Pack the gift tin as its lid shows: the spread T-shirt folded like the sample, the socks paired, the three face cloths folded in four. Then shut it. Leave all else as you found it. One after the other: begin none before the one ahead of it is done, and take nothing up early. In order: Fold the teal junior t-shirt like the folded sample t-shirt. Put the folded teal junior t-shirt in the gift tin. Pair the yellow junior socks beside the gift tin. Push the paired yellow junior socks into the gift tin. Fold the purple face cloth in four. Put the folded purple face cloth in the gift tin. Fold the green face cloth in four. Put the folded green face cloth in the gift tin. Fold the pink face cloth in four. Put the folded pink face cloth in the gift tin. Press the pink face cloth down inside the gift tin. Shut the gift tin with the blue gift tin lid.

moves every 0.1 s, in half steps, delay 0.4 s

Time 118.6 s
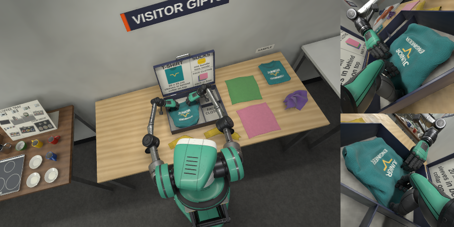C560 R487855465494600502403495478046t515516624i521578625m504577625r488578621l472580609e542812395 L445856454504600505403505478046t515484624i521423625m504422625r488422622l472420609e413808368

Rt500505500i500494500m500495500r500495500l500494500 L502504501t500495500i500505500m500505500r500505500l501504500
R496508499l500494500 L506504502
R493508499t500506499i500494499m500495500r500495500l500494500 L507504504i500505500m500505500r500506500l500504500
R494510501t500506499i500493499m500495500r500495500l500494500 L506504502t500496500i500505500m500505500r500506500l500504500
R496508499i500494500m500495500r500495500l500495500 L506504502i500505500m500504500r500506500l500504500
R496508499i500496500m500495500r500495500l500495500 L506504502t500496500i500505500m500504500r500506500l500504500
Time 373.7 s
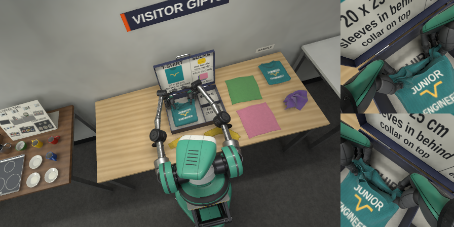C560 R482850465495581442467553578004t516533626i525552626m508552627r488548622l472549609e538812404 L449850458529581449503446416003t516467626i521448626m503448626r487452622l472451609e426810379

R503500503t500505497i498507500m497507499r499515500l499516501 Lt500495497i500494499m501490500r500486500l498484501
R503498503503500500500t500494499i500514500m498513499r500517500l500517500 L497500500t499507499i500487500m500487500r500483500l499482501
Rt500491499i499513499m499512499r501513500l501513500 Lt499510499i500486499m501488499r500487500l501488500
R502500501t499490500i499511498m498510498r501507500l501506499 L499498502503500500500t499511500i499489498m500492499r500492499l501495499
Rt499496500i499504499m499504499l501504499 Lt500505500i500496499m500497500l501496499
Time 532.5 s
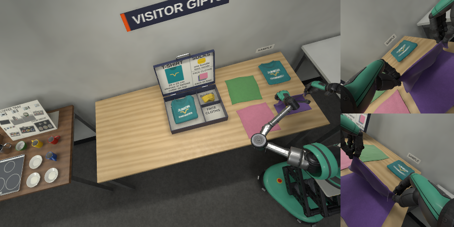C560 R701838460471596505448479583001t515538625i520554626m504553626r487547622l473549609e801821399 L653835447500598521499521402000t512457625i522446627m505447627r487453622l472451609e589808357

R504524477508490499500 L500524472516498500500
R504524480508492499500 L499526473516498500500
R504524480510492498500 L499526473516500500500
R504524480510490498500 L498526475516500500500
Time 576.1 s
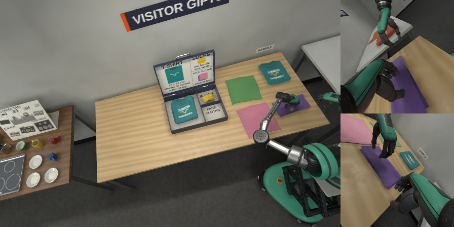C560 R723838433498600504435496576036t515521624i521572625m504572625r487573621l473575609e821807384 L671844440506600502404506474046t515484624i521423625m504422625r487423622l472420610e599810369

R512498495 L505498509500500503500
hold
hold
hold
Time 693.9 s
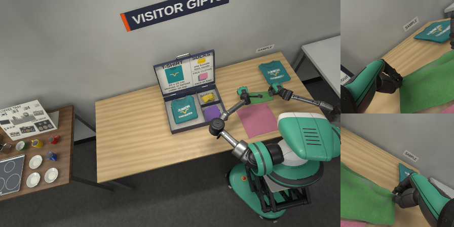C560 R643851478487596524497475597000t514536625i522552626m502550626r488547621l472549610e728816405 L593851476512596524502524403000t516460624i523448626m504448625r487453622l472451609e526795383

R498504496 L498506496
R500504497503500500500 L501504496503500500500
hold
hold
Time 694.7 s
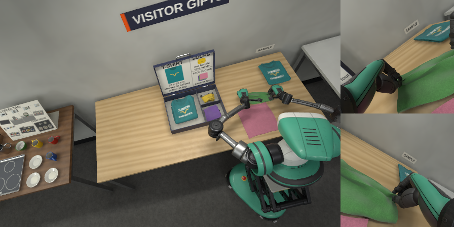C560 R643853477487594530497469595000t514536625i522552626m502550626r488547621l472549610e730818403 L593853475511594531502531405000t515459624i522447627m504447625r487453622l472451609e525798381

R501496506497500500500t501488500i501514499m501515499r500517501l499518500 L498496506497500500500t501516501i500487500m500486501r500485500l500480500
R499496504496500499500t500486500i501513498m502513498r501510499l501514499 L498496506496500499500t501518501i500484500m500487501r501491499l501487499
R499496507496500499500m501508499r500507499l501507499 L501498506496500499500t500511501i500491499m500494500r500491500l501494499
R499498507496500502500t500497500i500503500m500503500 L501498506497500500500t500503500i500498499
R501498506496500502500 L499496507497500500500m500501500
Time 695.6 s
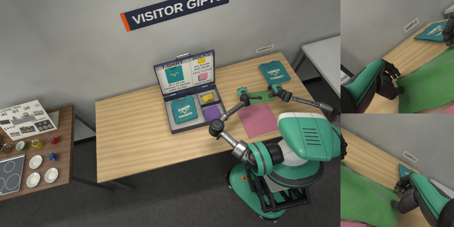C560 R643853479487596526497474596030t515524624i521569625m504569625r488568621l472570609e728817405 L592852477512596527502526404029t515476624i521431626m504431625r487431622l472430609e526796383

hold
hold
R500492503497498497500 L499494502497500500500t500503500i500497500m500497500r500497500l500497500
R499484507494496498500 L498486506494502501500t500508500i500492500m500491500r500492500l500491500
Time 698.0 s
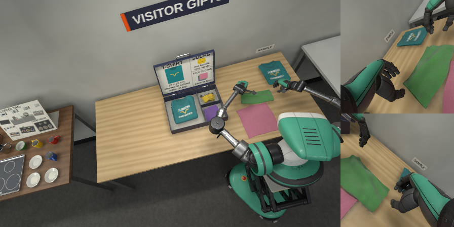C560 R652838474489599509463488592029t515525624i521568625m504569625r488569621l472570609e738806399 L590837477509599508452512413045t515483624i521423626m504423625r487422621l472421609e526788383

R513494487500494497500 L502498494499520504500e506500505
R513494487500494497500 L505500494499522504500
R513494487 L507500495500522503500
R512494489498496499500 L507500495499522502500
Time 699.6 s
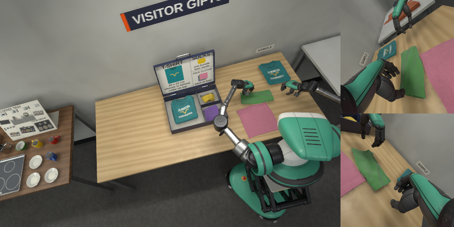C560 R663834464493600507445490583029t515525624i521568625m504569625r488569621l472570609e747798387 L596837472504600501410504458045t515483624i521423626m504423625r487422621l472421609e535794390

R511496491498496499500 L519498495499522502500
R511498491500494497500 L519498495499522502500
R509498492 L518500497500518503500
R506500492500496500500 L515500497500514503500
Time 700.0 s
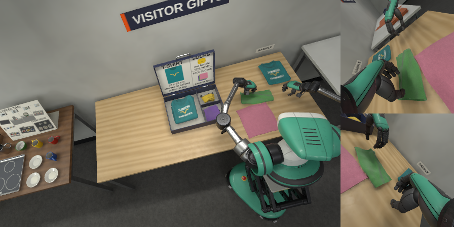C560 R665833462494600506443492582029t515525624i521568625m504569625r488569621l472570609e748797385 L600837471502600501404502473045t515483624i521423626m504423625r487422621l472421609e540793393

R504500495 L511500496500512503500
R503498497 L508500496499508502500
L506500499500504500500
R501500498
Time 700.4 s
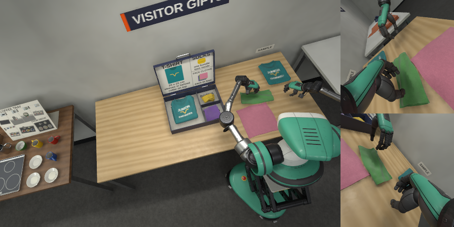C560 R667833460495600506440493580029t515525624i521568625m504569625r488569621l472570609e749796383 L604837470501600500401501487045t515483624i521423626m504423625r487422621l472421609e545794395

hold
hold
L503504500t500503500i500498500m500498500r500498500l500497500
L506510499t500504500i500496500m500496500r500496500l500495500
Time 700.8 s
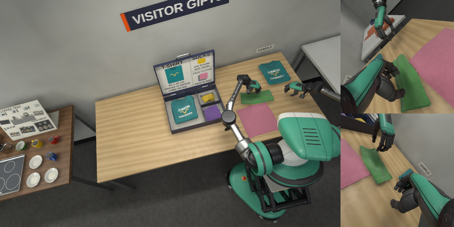C560 R668833460495600506439492579029t515525624i521568625m504569625r488569621l472570609e750796382 L606837470500600500400500492045t515483624i521423626m504423625r487422621l472421609e547794396

L510518501500502500500t500504500i500496500
L514522502
L517526501500502500500
L520528501
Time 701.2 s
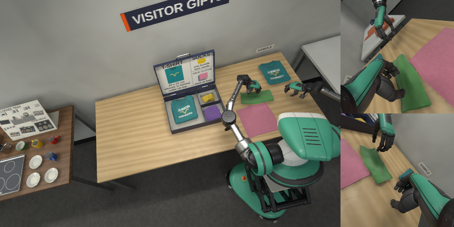C560 R668833460495600506439492579029t515525624i521568625m504569625r488569621l472570609e750796382 L606838470500600500400500492049t515485624i521421626m504421625r487421621l472418609e547794396

R500498500 L520530501500502500500
L520530501
L519530503500502500500
L519530503e517506504
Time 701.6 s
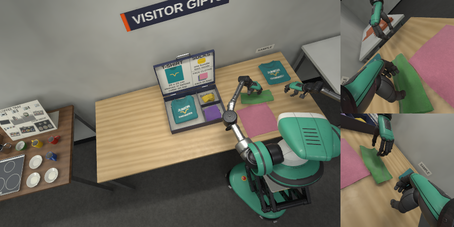C560 R668833460495600506439492579029t515525624i521568625m504569625r488569621l472570609e750796382 L610843470500600500400500493053t515488624i521419626m504419625r487419621l472416609e550797397

L517526501502502501500
L513520500
L510516501501502498500
L507510501
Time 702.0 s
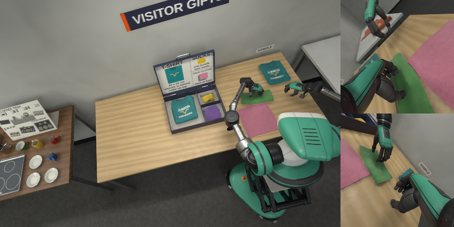C560 R668833460495600506439492579029t515525624i521568625m504569625r488569621l472570609e750796382 L614850471500600499400500495054t515488624i521419626m504419625r487419621l472416609e554799398

hold
L501502498
hold
hold
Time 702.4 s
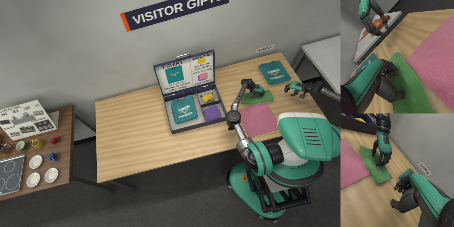C560 R668833460495600506439492579029t515525624i521568625m504569625r488569621l472570609e750796382 L616854471500600500400500496054t515488624i521419626m504419625r487419621l472416609e556801399

L500504500
L500508500
L500512500
L500510500
L500510500
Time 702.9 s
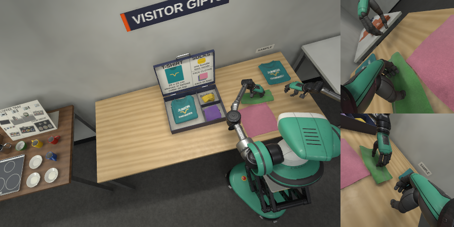C560 R668833460495600506439492579029t515525624i521568625m504569625r488569621l472570609e750795382 L616854471500600500400500496054t515488624i521419626m504419625r487419621l472416609e556801399

L500510500
hold
hold
hold
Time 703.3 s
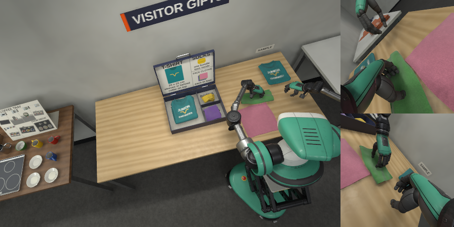C560 R668833460495600506439492579029t515525624i521568625m504569625r488569621l472570609e750795382 L616856471500600500400500496054t515488624i521419626m504419625r487419621l472416609e557802399

Lt500495500i500503500m500503500r500503500l501503500
Lt500494500i500505500m500505500r500505500l501505500
hold
Lt500495500i500505500m500505500r500505500l500504500
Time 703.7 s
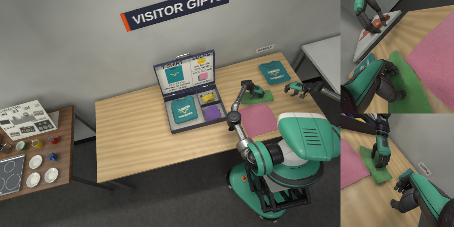C560 R668833460495600506439492579029t515525624i521568625m504569625r488569621l472570609e750795382 L616857471500600500400500496054t515488624i521419626m504419625r487419621l472416609e557803399

Lt500496500i500505500m500505500r500505500l500504500
Lt500496500i500505500m500505500l500504500
Lt500496500i500506500m500505500r500504500l500504500
Lt500495500i500506500m500505500r500504500l500504500
Lt500495500i500506500m500505500r500504500l500504500
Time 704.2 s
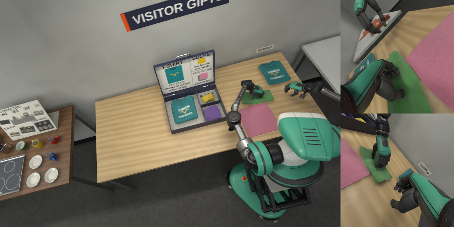C560 R668833460495600506439492579029t515525624i521568625m504569625r488569621l472570609e750796382 L616857471500600500400500496044t515483624i521424626m504424625r487425621l473422609e557803399

Lt500495500i500506500m500505500r500504500l500505500
Lt500495500i500507500m500505500r500504500l500505500
Lt500494500i500507500m500505500r500504500l500505500
L498506499t500494499i500507499m500505500r500504500l500505500
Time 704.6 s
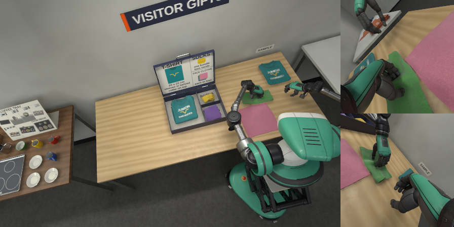C560 R668833460495600506439492579029t515525624i521568625m504569625r488569621l472570609e750796382 L616857471500600500400500496035t515480625i521430626m504430625r487430621l473427609e557803399

Lt500494499i500508499m500505500r500504500l500505500
Lt500494500m500505500r500504500l500505500
Li500506500m500505500r500504500l500505500
Lt500495500i500506500m500505500r500504500l500505500
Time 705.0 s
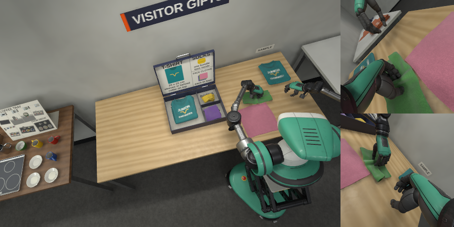C560 R668833460495600506439492579029t515525624i521568625m504569625r488569621l472570609e750796382 L616857471500600500400500496024t515475625i521437626m504436625r487435621l473433609e557803399

Lt500493500i500507500m500506500r500504500l500505500
Lt500492500i500509499m500506500r500505500l500505500
L497506500t501491499i500510497m500507499r500505500l500506500
Lt501496499m500508499r500505500l500506500
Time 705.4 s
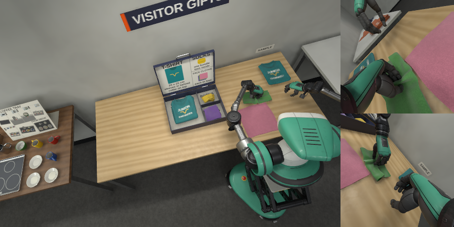C560 R668833459495600506439492579029t515525624i521568625m504569625r488569621l472570609e750795382 L617857471501600500400501496015t515472625i521442626m504441626r487440621l472440609e557803399

Li499504499m500508499r500505500l500506500
Lt501490498i499504499m501502499r500506500
Lt502477494i498510496m501504497r501505500
Lt504466488i498516493m501507495
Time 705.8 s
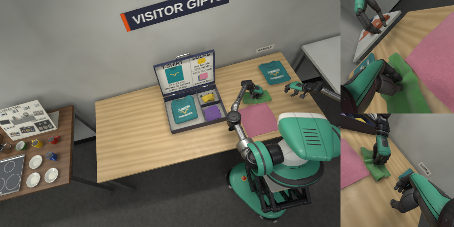C560 R668833459495600506439492579029t515525624i521568625m504569625r488569621l472570609e750796382 L617857471501600500400501496008t514470626i522448626m503446627r487446622l472447610e557803399

Lt505461483i497521490m501510494
hold
Lm501509495
hold
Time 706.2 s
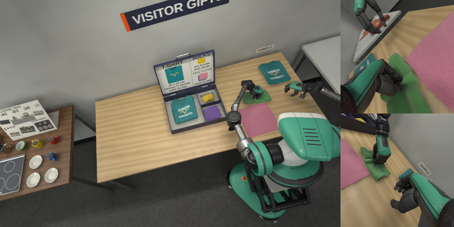C560 R668833459495600506439492579029t515525624i521568625m504569625r488569621l472570609e750796382 L616857471500600501400500496005t514469626i521449626m504448626r487451622l472451609e557803399

hold
Lm500510495
hold
Lm501510495
Lt505464484
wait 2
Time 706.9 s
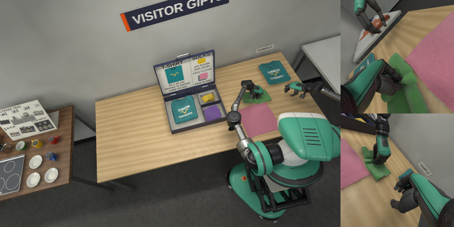C560 R668833460495600506439492579029t515525624i521568625m504569625r488569621l472570609e750796382 L616857471500600500400500496003t514467625i522449626m503448626r488451622l472451609e557803399

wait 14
L498502499
L498496499
L498490499
L498482499
L498476499
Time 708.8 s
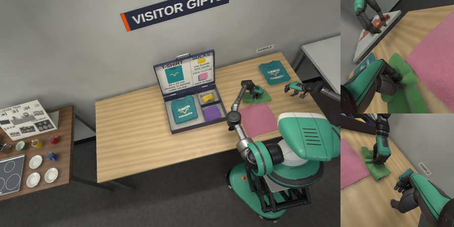C560 R668833460495600506439492579029t515525624i521568625m504569625r488569621l472570609e750796382 L616857471500600501400500496003t515466625i523449626m504448626r488452622l472451609e557803399

L500474500
L500474500
L500474500
L500472500
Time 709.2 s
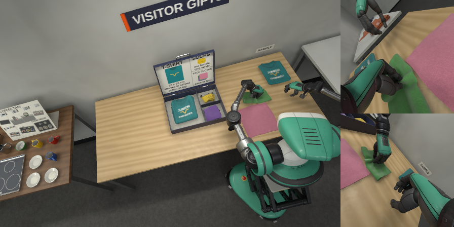C560 R668833460495600506439492579029t515525624i521568625m504569625r488569621l472570609e750796382 L616854471500600500400500496003t515466625i523449626m504448626r488452622l472451609e556801399

L500472500
L500476500
L498482499
L498486499
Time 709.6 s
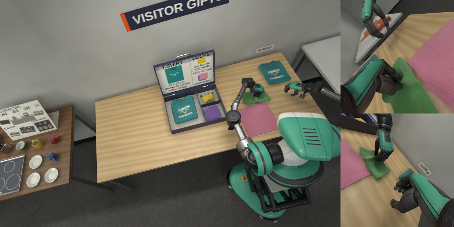C560 R668833460495600506439492579029t515525624i521568625m504569625r488569621l472570609e750795382 L616849471500600500400500496003t515466625i523449626m504448626r488452622l472451609e556799399

L500490500
hold
hold
hold
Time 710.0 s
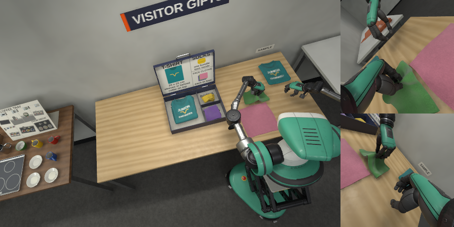C560 R668833460495600506439492579029t515525624i521568625m504569625r488569621l472570609e750795382 L616844471500600500400500496003t515466625i523449626m504448626r488452622l472451609e555797399

L498496499
L498486499e499486502
R500498500498498499500 L498472499
R498496499 L500458497499498502500
R498496499500498500500 L500446497
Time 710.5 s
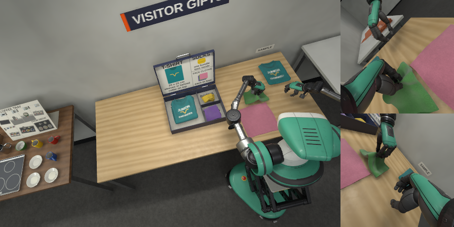C560 R668833460495600506439492579029t515525624i521568625m504569625r488569621l472570609e750796382 L616844471500600500400500496003t515466625i523449626m504448626r488452622l472451609e556797399

R497496497 L497438497500496500500
R496496499500496500500 L493438496
R494494498 L491444495500496500500
R494494498500496500500 L492452494500492500500
